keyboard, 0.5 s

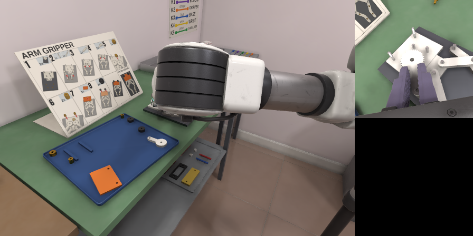R -41 414 768, -23 62 75, 96 1 29, 13. Base. Camera 467, 2 53 85, 100 -4 0

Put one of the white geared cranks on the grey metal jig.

> a1 f10 x13
